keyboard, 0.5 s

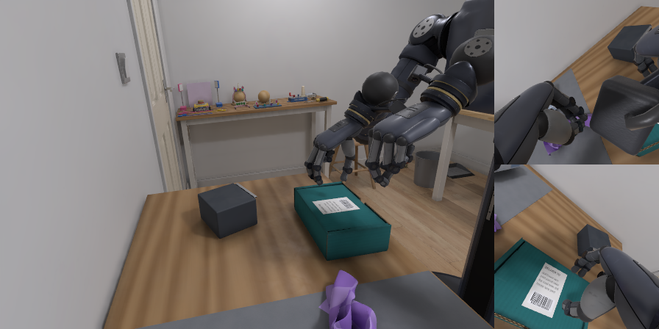R 178 287 614, -3 100 -1, -99 -4 -15, 47, tips 15 16 124, 24 78 125, 7 78 125, -10 40 66, -21 39 60. L 224 220 457, -11 99 -1, 98 11 15, 0, tips 16 -43 122, 25 -51 126, 6 -50 125, -10 -41 60, -22 -41 54. Base. Camera 413, -3 37 93, 100 7 0

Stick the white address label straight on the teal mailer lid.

R> r61 w100
